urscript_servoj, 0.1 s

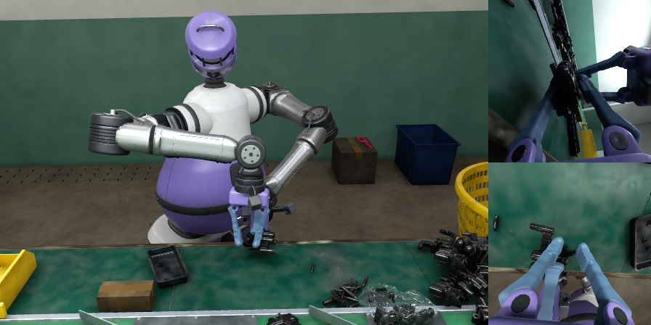R joints 122 50 -120 99 -83 85 97, 515 -339 821, 10 -18 -98, -80 -60 2, 23. L joints 90 -17 -118 76 -20 -48 -142, 508 -300 805, 64 -77 1, 0 1 100, 27. Torso joints 17. Camera 1154 -986 1405, -65 65 -39, 71 70 -2
servoj([2.1242, 0.8784, -2.1019, 1.7339, -1.4461, 1.4796, 1.6921]) # right
rq_move(196) # right
servoj([1.5774, -0.2956, -2.0558, 1.3290, -0.3537, -0.8363, -2.4763]) # left
rq_move(185) # left
set_torso([0.017])

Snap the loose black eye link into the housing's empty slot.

servoj([2.1214, 0.8748, -2.1031, 1.7291, -1.4471, 1.4811, 1.6890]) # right
rq_move(215) # right
servoj([1.5770, -0.2946, -2.0555, 1.3288, -0.3579, -0.8371, -2.4745]) # left
rq_move(220) # left
